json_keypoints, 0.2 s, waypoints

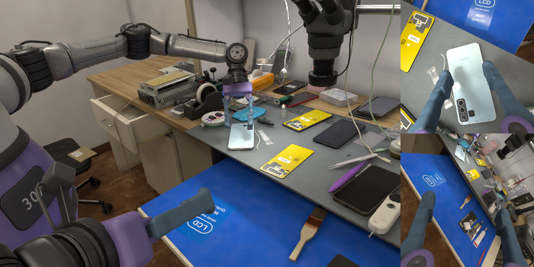R 473 -114 200, 30 86 -41, 90 -11 43, 100. L 543 418 55, -1 -58 -82, -100 3 0, 51. Camera 585 -378 455, -18 87 -47, 98 13 -13
{"right": {"points": [436.5, -217.3, 249.7, 418.8, -107.6, 174.4, 526.4, -120.5, 226.1]}, "left": {"points": [544.9, 487.3, 152.7, 507.7, 419.2, 54.4, 578.9, 417.1, 54.8]}}

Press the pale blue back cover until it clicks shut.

{"right": {"points": [436.4, -217.2, 249.4, 418.7, -107.5, 174.1, 526.3, -120.5, 225.8]}, "left": {"points": [521.9, 464.8, 171.6, 464.7, 397.3, 73.3, 575.9, 393.9, 73.9]}}
